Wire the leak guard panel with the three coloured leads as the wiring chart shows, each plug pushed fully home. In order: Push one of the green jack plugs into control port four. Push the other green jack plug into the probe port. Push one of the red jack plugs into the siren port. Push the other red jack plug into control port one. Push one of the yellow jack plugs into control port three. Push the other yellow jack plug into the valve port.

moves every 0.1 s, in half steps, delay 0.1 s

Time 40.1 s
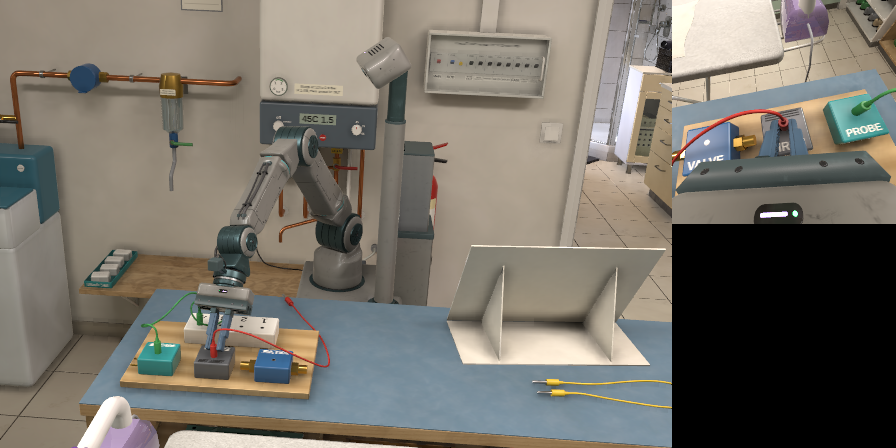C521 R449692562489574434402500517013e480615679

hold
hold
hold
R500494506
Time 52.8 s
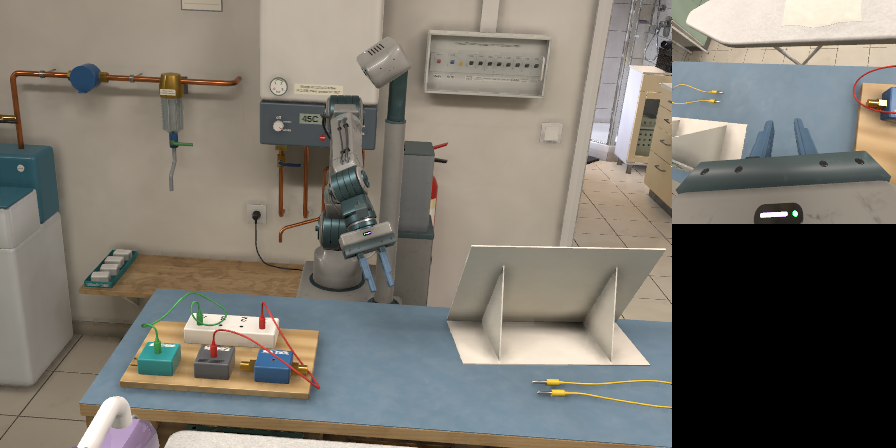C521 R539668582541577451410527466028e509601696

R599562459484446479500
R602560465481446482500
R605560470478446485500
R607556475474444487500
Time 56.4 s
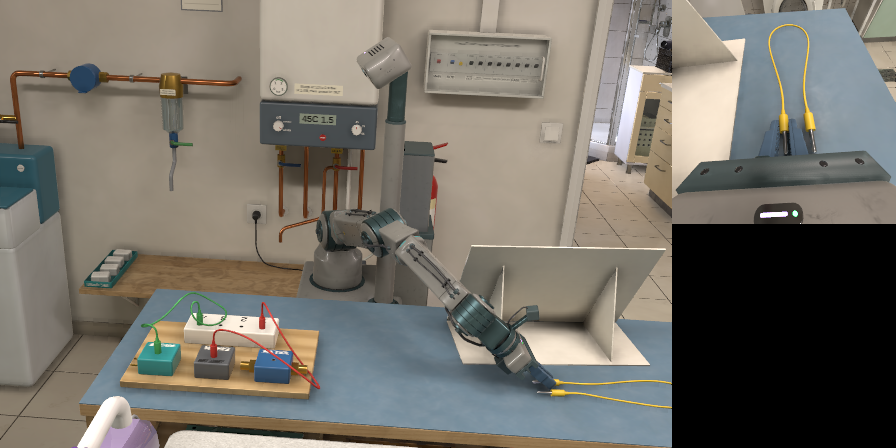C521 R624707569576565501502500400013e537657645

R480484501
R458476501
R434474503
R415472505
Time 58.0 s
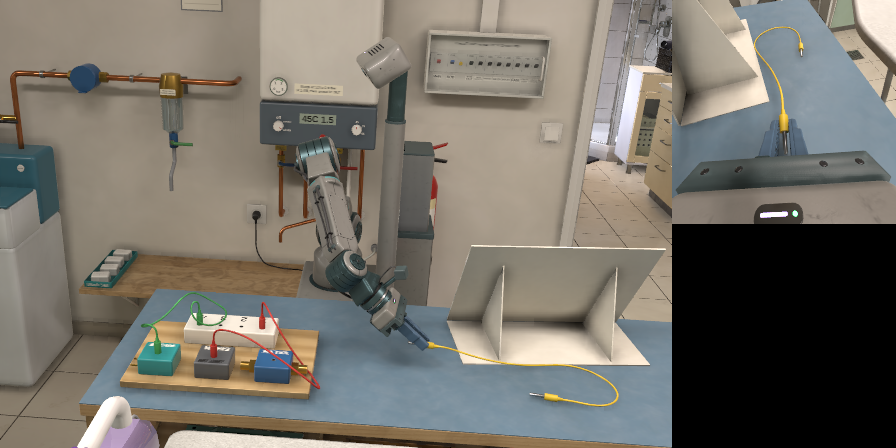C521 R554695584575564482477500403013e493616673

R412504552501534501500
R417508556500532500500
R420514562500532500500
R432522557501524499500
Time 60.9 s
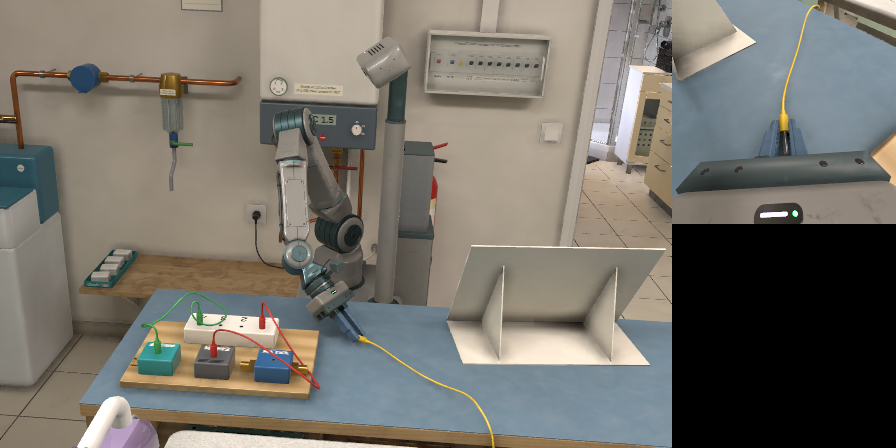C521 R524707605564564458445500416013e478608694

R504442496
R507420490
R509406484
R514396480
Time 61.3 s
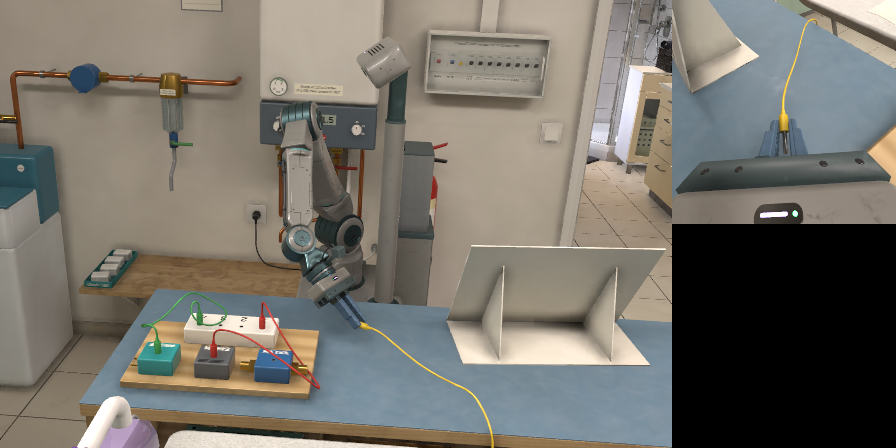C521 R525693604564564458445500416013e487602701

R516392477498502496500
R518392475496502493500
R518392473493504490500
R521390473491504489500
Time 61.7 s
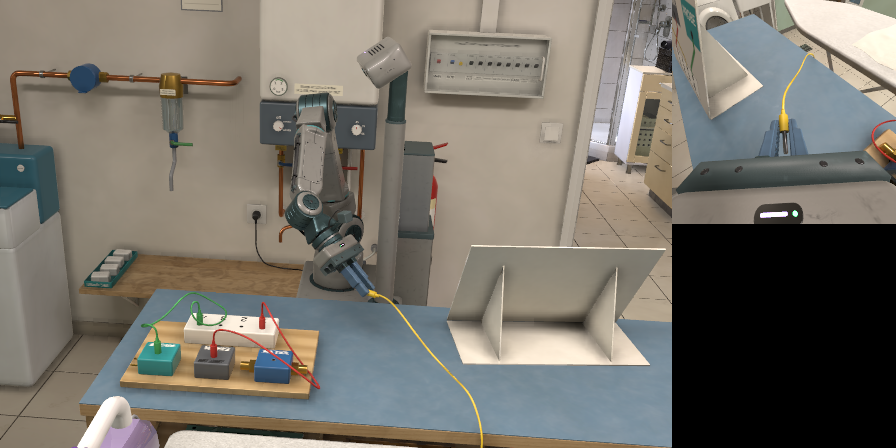C521 R528669599565561456444500417013e494599707

R522390474490504488500
R523390473490504488500
R522390471488506486500
R523388473487506485500
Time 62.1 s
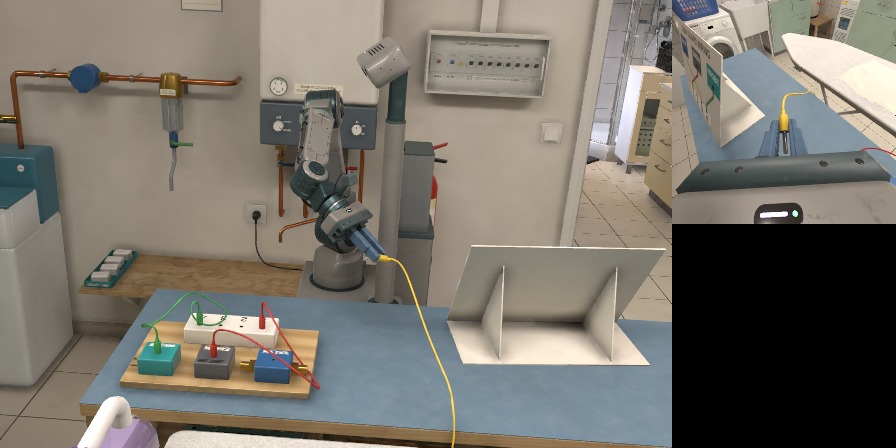C521 R533645593569552449441499419013e497598709

R523388475487506485500
R523390475485506483500
R526390475485508483500
R526388478485508483500
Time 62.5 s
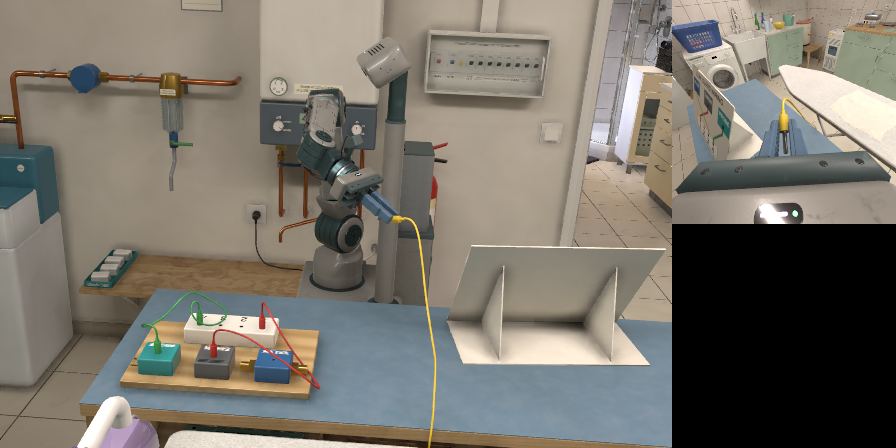C521 R538621587571539441437499422013e499598710

R528386479485508483500
R526388481485508483500
R529390484485506483500
R531388485485506483500
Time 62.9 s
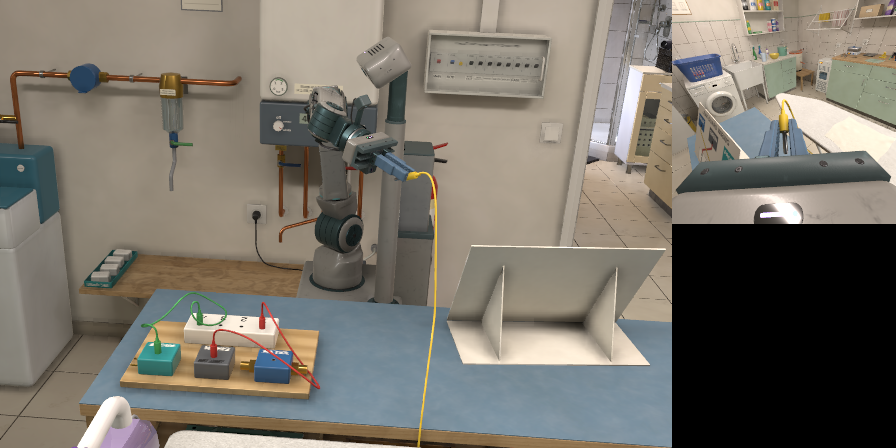C521 R544596583571524434432499426013e499598708

R531388488485506483500
R532388495487506485500
R534390502488506486500
R536392509490506490500
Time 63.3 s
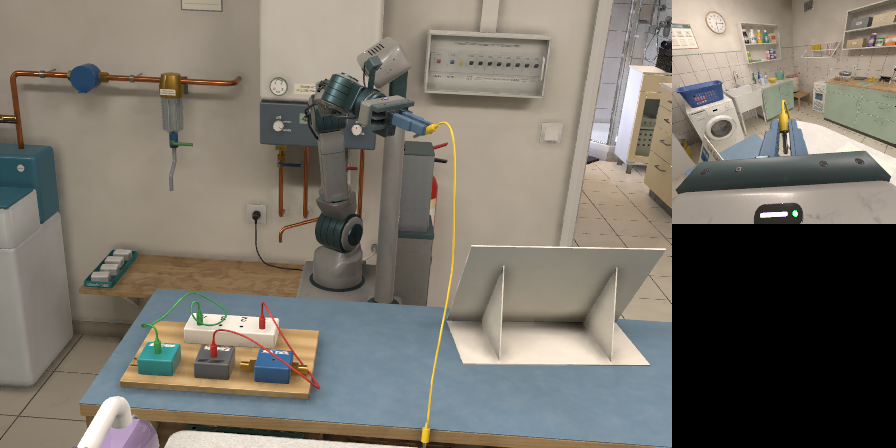C521 R551572581570510430429500429013e500599703

R534406516493504493500
R532426525
R526448528
R519466526
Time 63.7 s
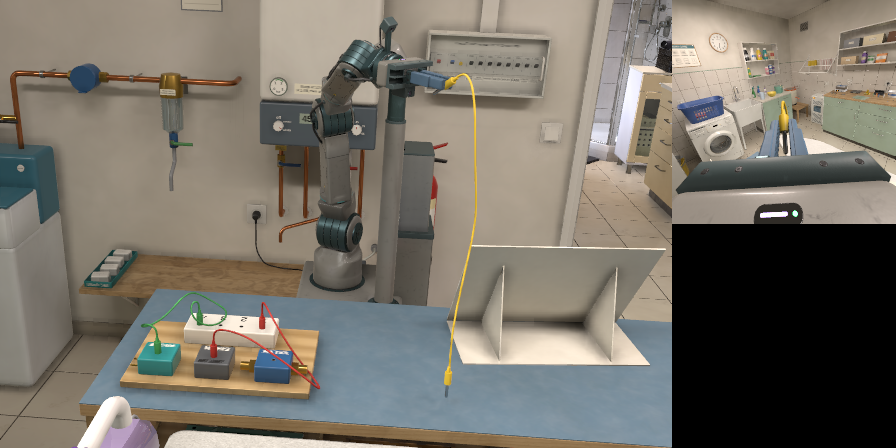C521 R559554585569504428428500431013e504600700

R512484519
R504494510
hold
hold
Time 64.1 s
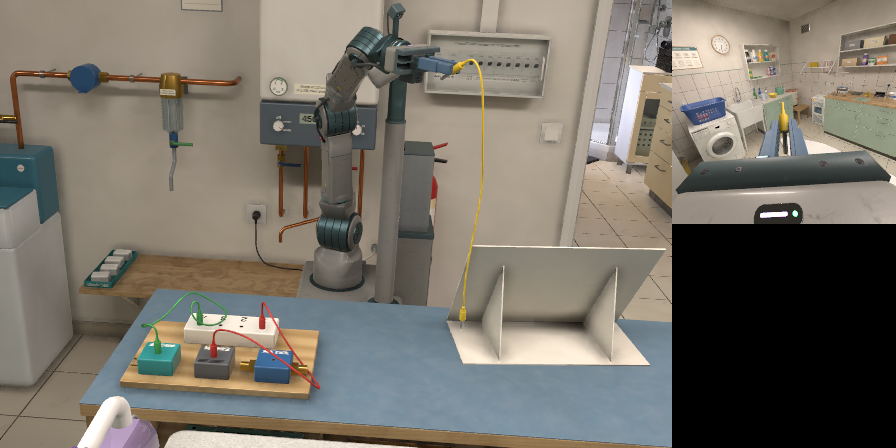C521 R561550588569504428428500431013e505599701

hold
hold
hold
hold
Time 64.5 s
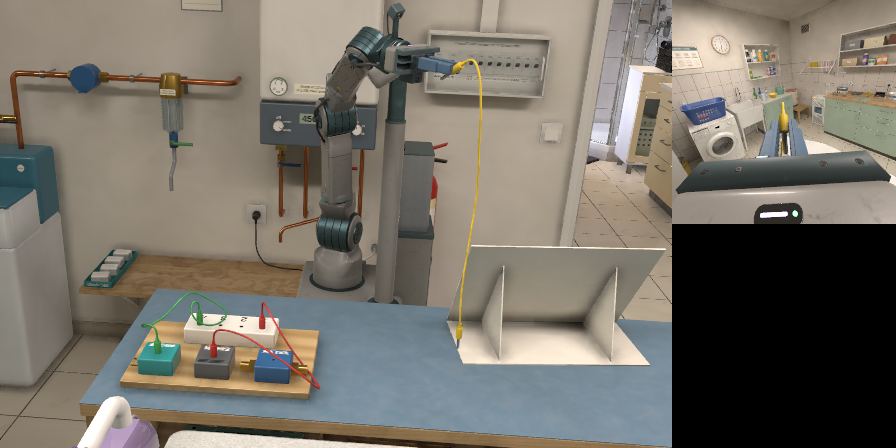C521 R561550588569504428428500431013e505599701

hold
hold
hold
hold
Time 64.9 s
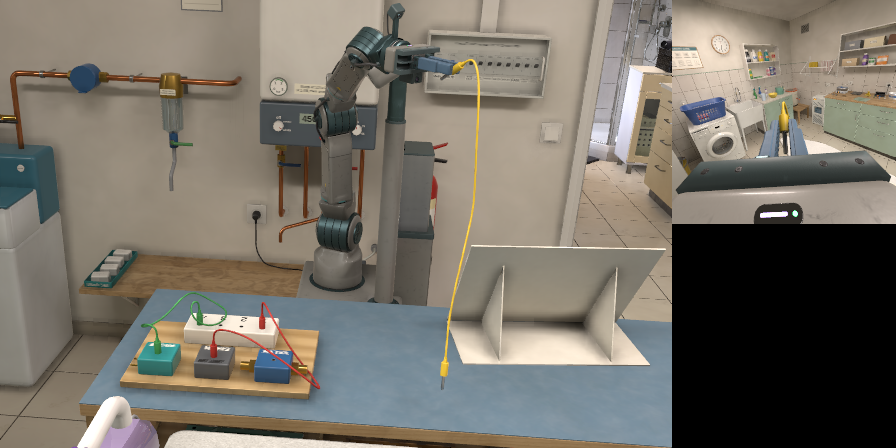C521 R561550588569504428428500431013e505599701

hold
hold
hold
hold
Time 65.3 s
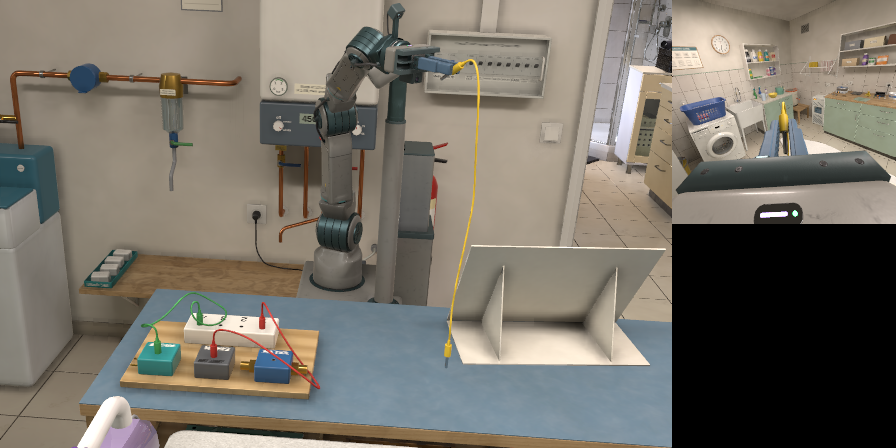C521 R561550588569504428428500431013e505599701

hold
hold
hold
hold
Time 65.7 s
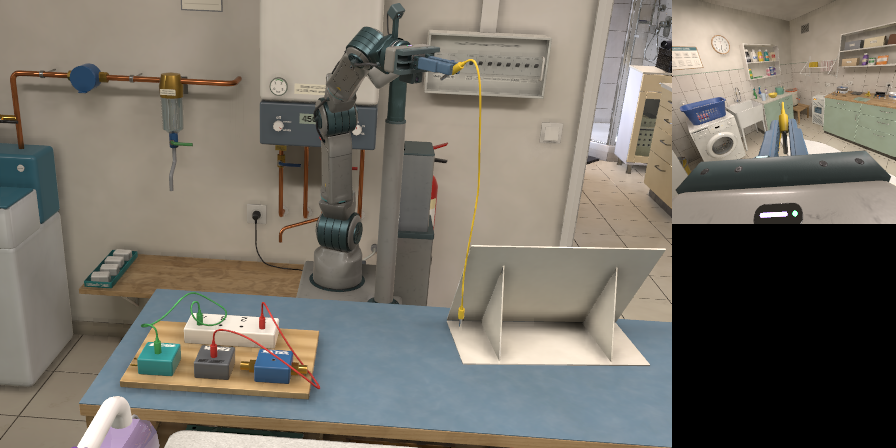C521 R561550588569504428428500431013e505599701

hold
hold
hold
hold
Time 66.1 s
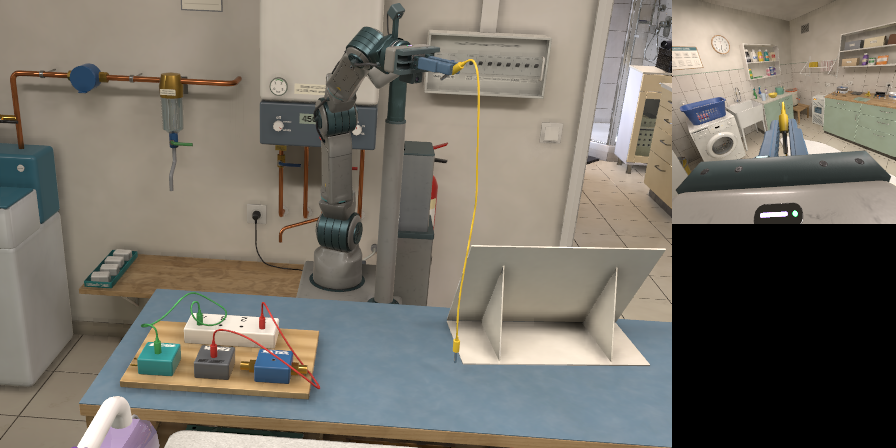C521 R561550588569504428428500431013e505599701

hold
hold
hold
hold
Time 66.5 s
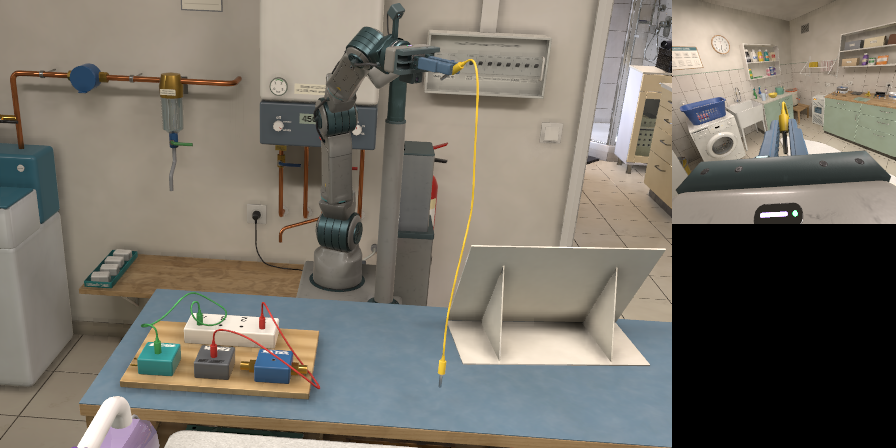C521 R561550588569504428428500431013e505599701

hold
hold
hold
hold
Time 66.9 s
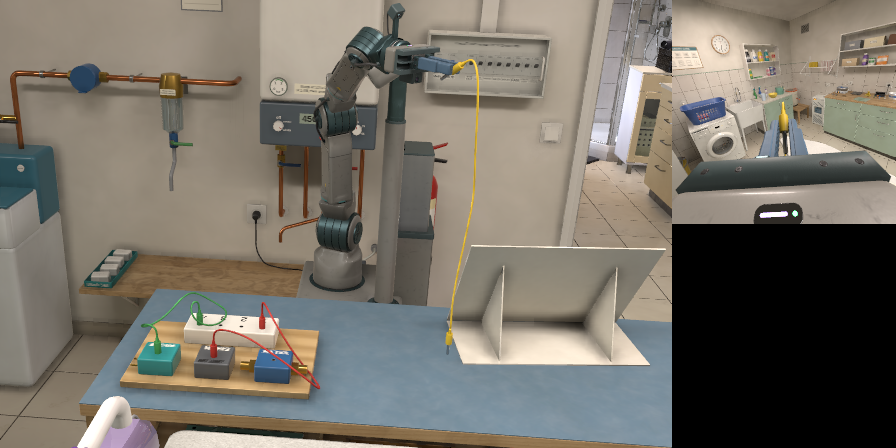C521 R561550588569504428428500431013e505599701

hold
hold
hold
hold
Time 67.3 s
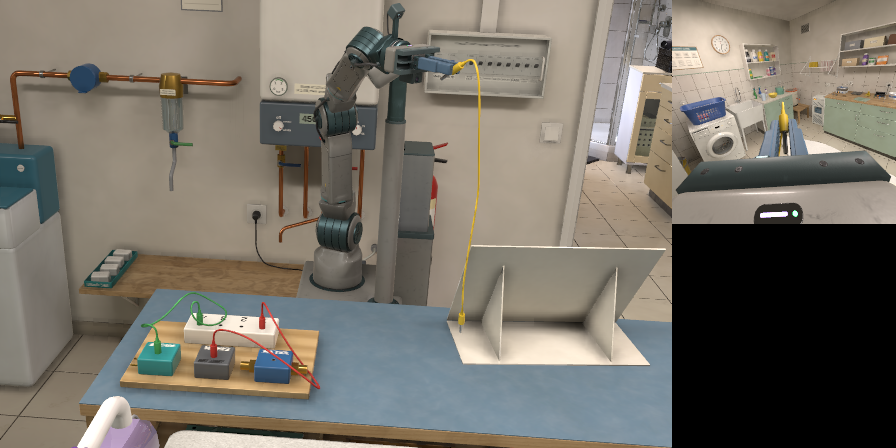C521 R561550588569504428428500431013e505599701

hold
hold
hold
hold
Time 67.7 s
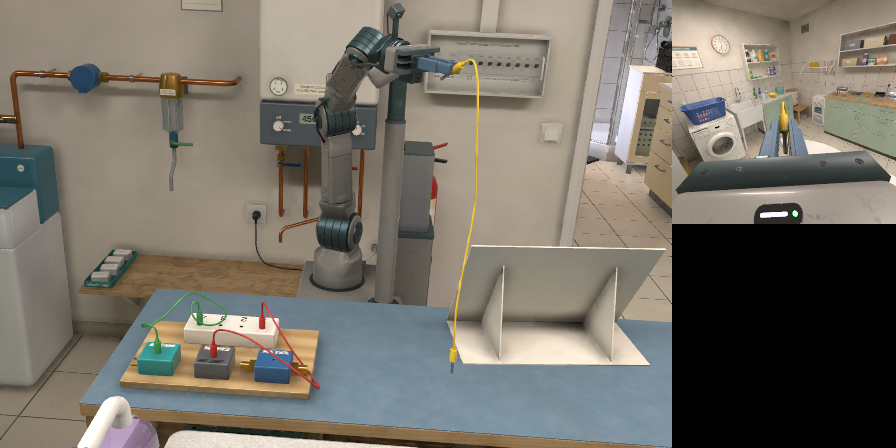C521 R561550588569504428428500431013e505599701

hold
hold
R492518503
R482540508
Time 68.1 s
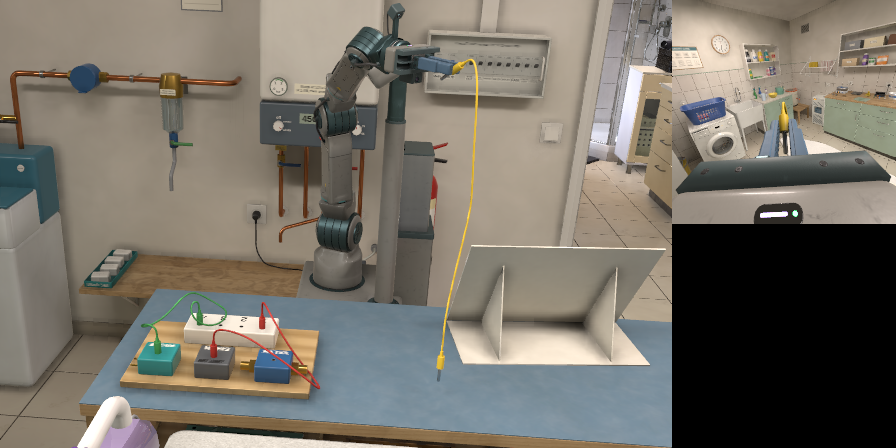C521 R561551588569504428428500431013e505599702

R459554517501498501500
R440566523503496506500
R421572528507492510500
R413574531509490511500
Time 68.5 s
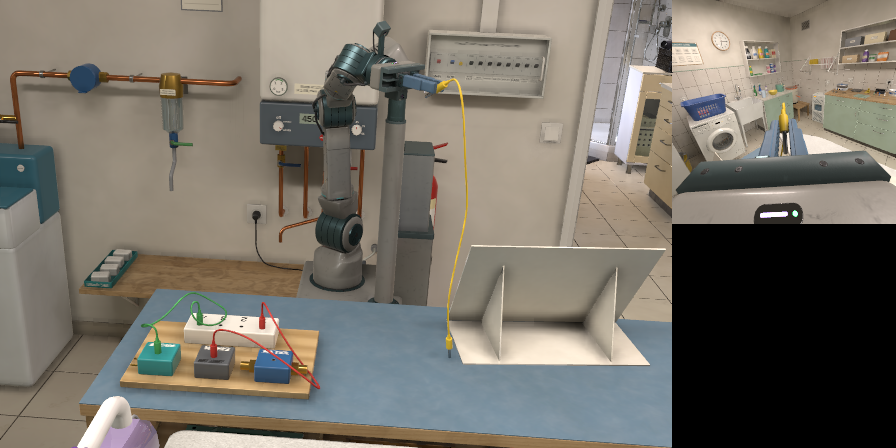C521 R550564592570507429429499430013e505596715

R408574534510490512500
R408572536510488515500
R409574538512488517500
R409576535512488517500
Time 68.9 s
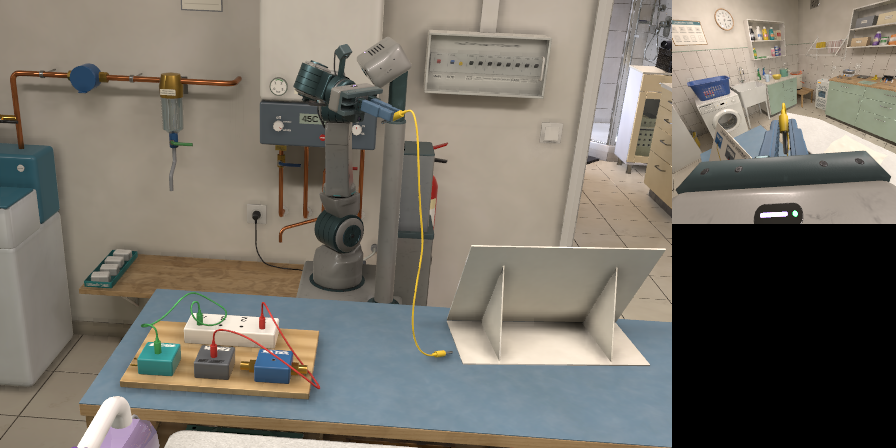C521 R530580599574518436435498424013e505595719

R410576536512488517500
R409578538512488517500
R409580538513486515500
R412582538513486515500
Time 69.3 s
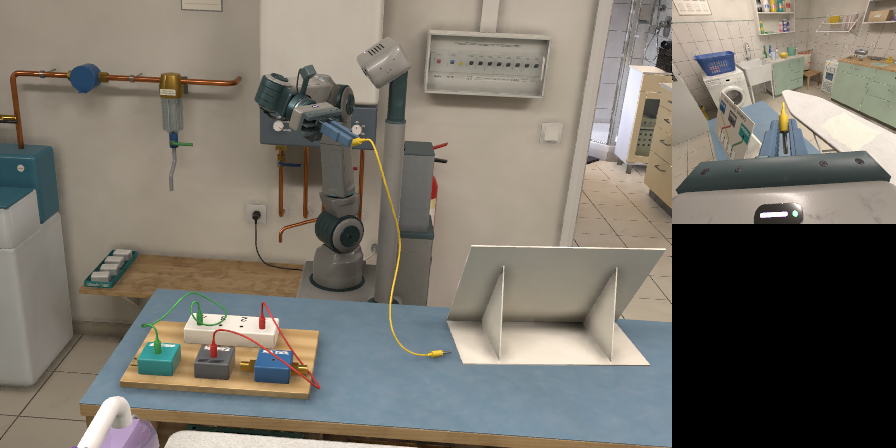C521 R510596607576532444442496419013e500596718

R413586536512488517500
R416586536512488517500
R417588535510488515500
R417590535510488515500e466510484
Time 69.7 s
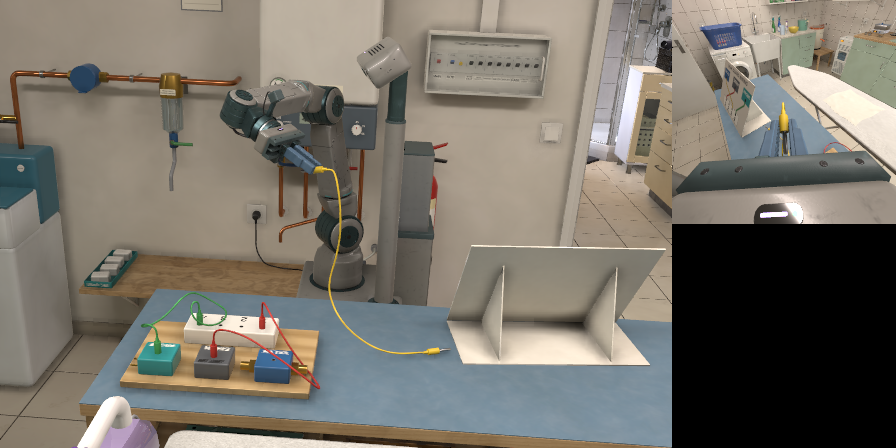C521 R492615615577544454450497414013e492598716

R422592536510490515500
R429592534510490515500
R427594533510490512500
R430598533509492511500
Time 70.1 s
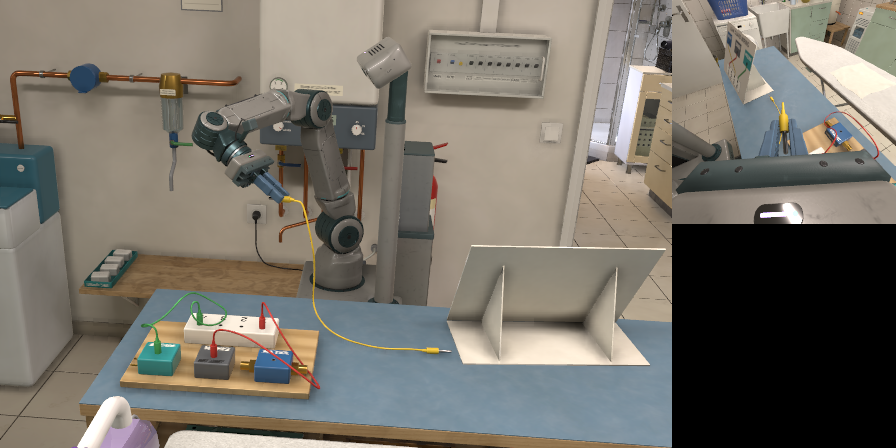C521 R475635622575555463457498410013e484600712

R434600531507492510500
R440602531507492510500
R444604527506496508500
R448606525503498506500
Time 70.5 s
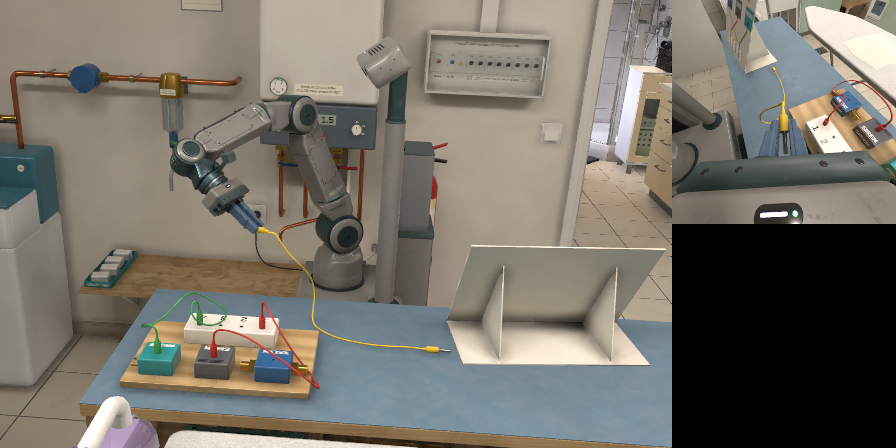C521 R461657628573562471463500407013e474604710

R453608524502498504500
R458612521
R467614518
R473612513e456532483
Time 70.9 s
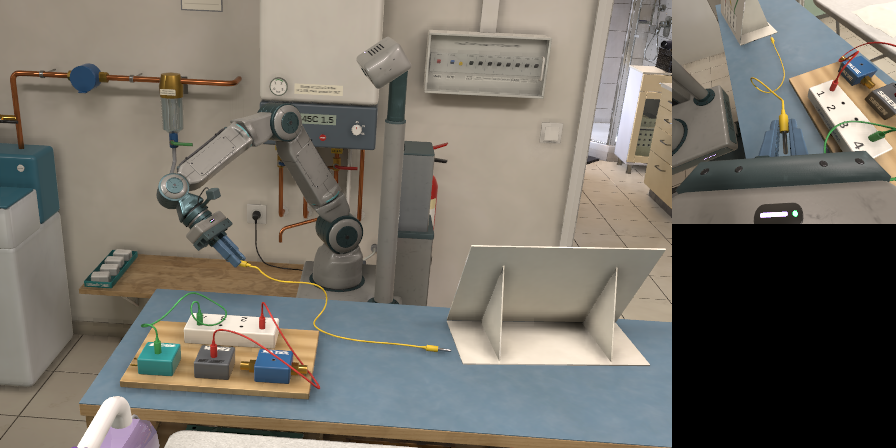C521 R451682633572564472464500407013e463610708

R480596509e463530481
R490578504
R496558504
R497542503
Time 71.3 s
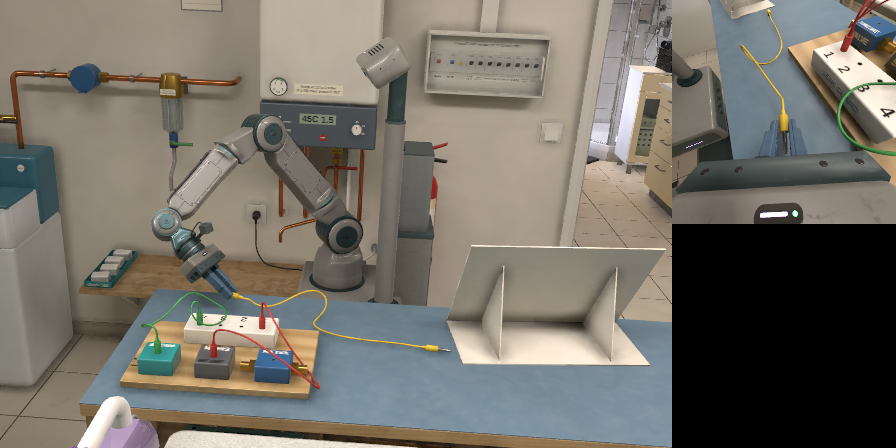C521 R447701635572564472464500407013e456616704

R499528501
R500518500
hold
hold
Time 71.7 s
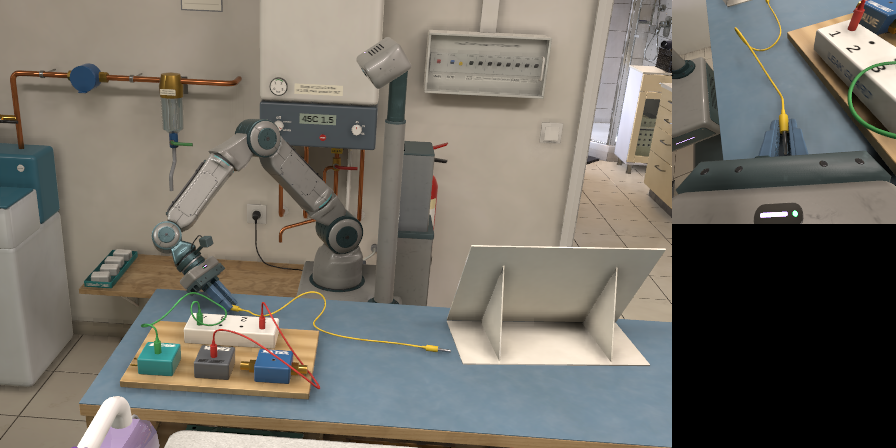C521 R447707635571564472463500407013e454618704

hold
R500500500500500500515
hold
hold
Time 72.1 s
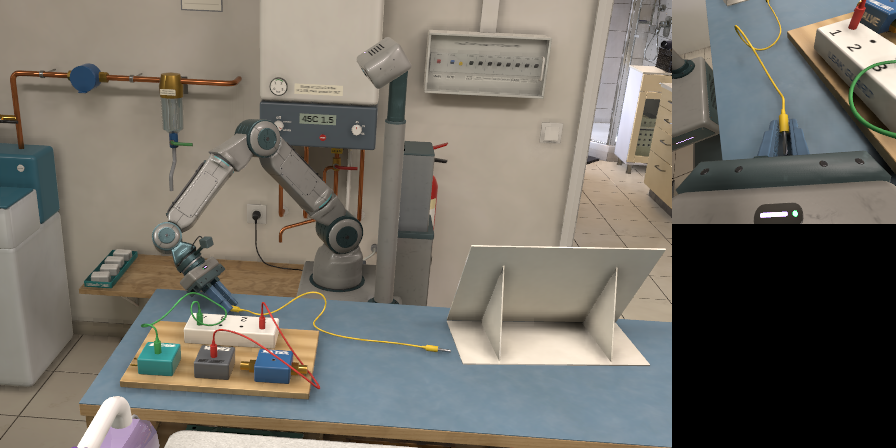C521 R447707635571564472463500407028e454618704

hold
R503490500
R507474496
R517456485503500506500
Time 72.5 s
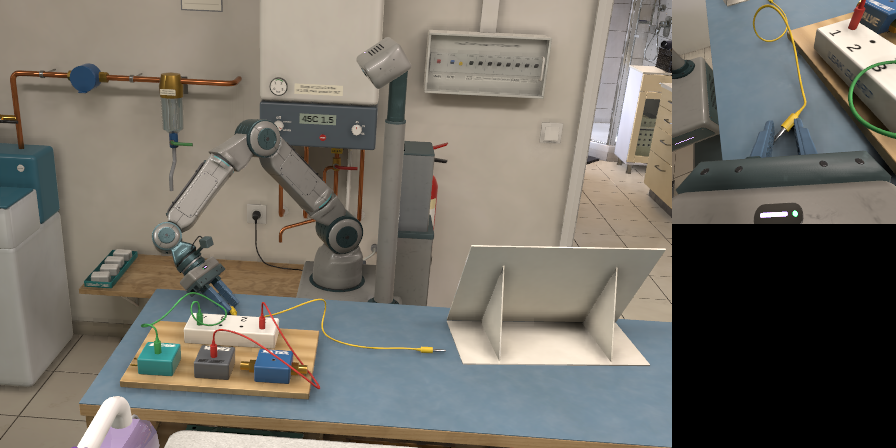C521 R447706635571564472463500407028e455617704

R529440472507498515500
R544434462513498529500
R554438452519496541500
R555448450524496547500
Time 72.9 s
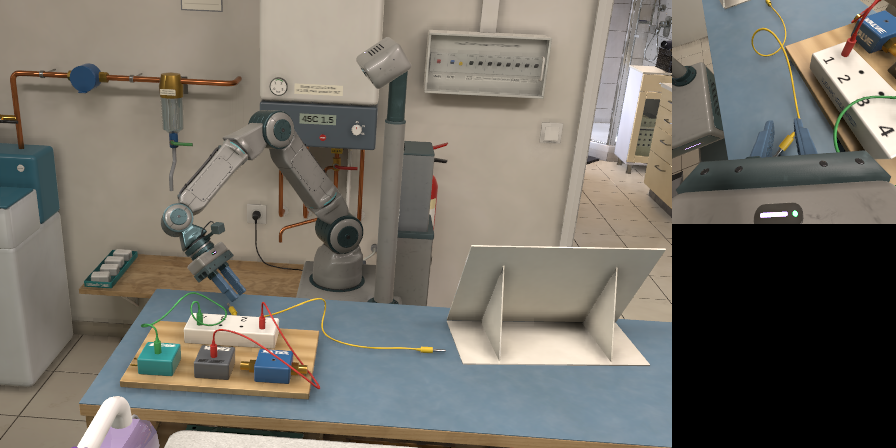C521 R455693628560577478464501407028e471608703

R550460453524496550500
R544470459523496552500
R537480466524496550500
R529490472522494549500
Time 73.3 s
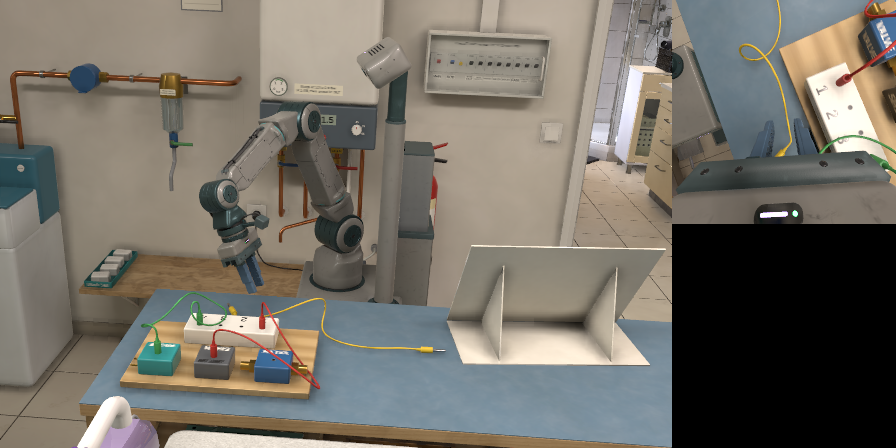C521 R466685619527596495466505406028e485604698

R519498480521494550500
R511506491521496550500
R503512500520496552500
R489518512520494552500
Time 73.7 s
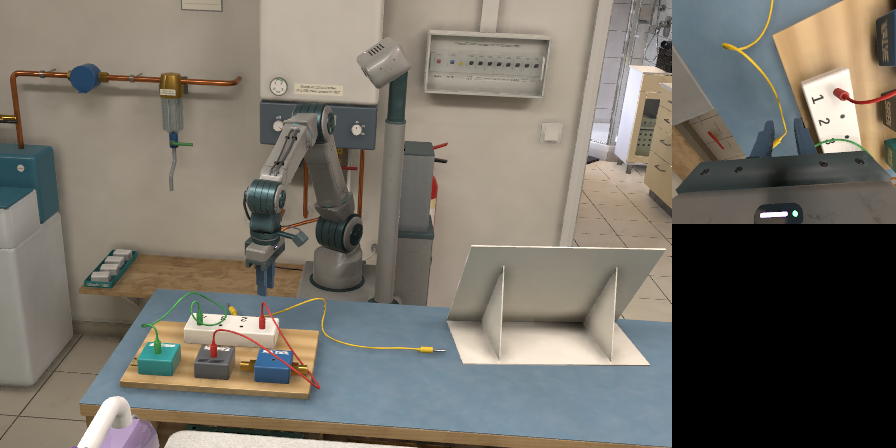C521 R469685615490599511467507406028e493605692

R478524523520494552500
R467530538517498555500e533502482
R458532553514500555500
R463526556510502551500
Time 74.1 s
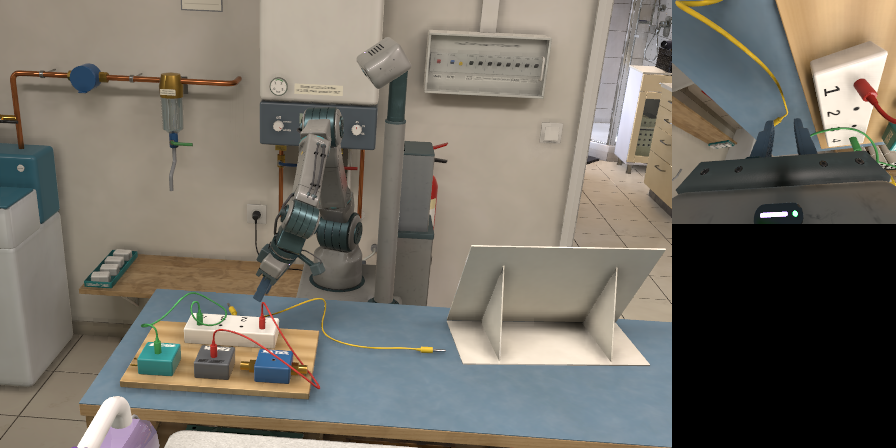C521 R464691621452585523467506406028e499605688

R477520547505504541500
R491516533502504527500
R495516517
R496514507500502503500
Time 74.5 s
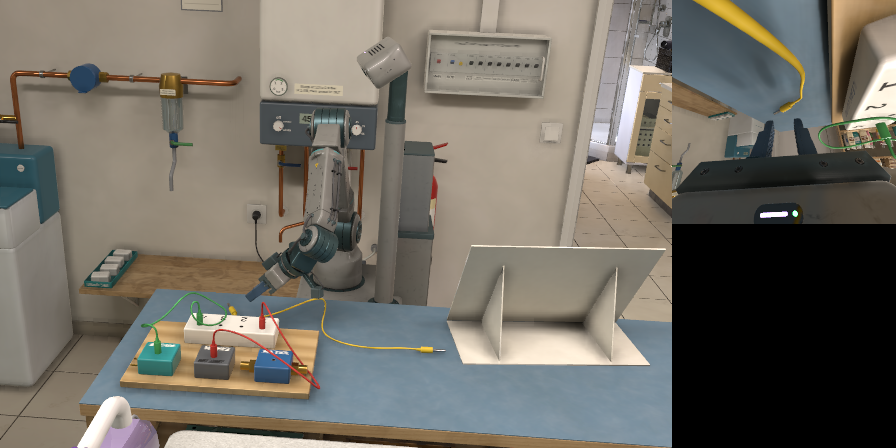C521 R459695630432569526464500407028e502605687

R497508503
hold
hold
hold
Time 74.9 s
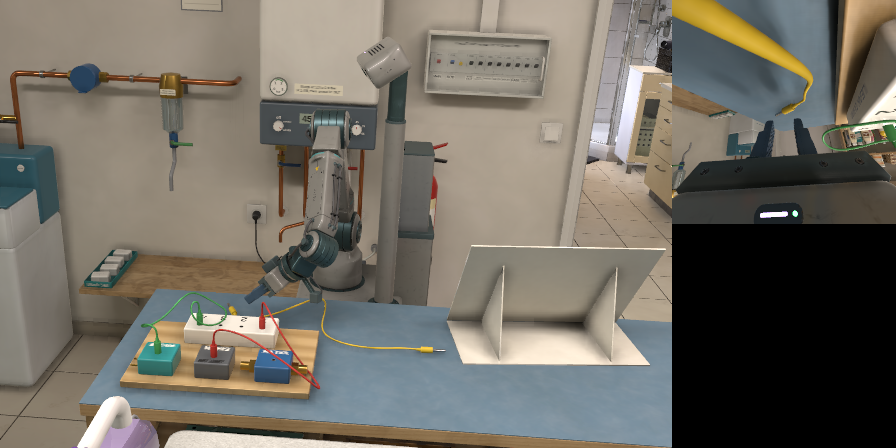C521 R459697630432568527463500407028e502606687

hold
R497482506
R490464513499504501500
R477450530492524500500
R459446546484544499500
